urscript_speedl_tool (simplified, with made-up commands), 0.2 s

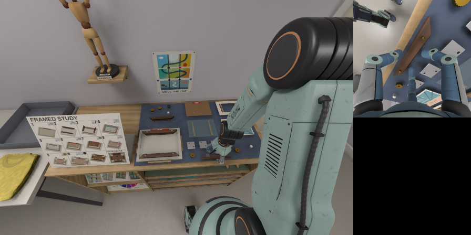R 218 696 276, 0 100 -1, -8 1 100, 46, tips 0 -31 147, 27 16 146, -27 15 147. Base. Camera 737, 0 80 61, 100 0 0

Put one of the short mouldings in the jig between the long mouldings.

speedl(in_tool([-0.002, 0.001, 0.037, 0.00, 0.00, 0.00]), a=5)
rq_move(173)
set_thumb([0.000, 0.000, 0.000])
set_index([0.000, 0.000, 0.000])
set_middle([0.000, 0.000, 0.000])
set_base([0.000, 0.000, 0.00])
